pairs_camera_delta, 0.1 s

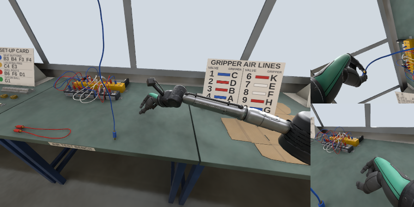R -69 27 552, -67 62 40, -5 -58 81, 17, tips 15 25 124, 15 69 126, 7 43 74, -10 40 66, -21 39 60. L -195 -343 308, -75 -7 66, -61 46 -65, 3, tips 16 -35 124, 16 -60 126, 7 -45 64, -10 -43 57, -22 -41 52. Base. Camera 429, 1 -82 -58

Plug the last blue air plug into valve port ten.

R: rotation rx=+0.0 ry=+0.1 rz=+0.0 grip=-1 thumb thumb_x=+0 thumb_y=-1 thumb_z=+0 index index_x=+0 index_y=+0 index_z=+0 middle middle_x=+0 middle_y=+0 middle_z=+0 ring ring_x=+0 ring_y=+0 ring_z=+0 little little_x=+0 little_y=+0 little_z=+0 | L: position x=-1 y=+3 z=+3 grip=-3 thumb thumb_x=+1 thumb_y=-8 thumb_z=-2 index index_x=+1 index_y=+8 index_z=-2 middle middle_x=+0 middle_y=+0 middle_z=+0 ring ring_x=+0 ring_y=+0 ring_z=+0 little little_x=+0 little_y=+0 little_z=+0 | base forward=+0 left=+0 turn_left=+0.0
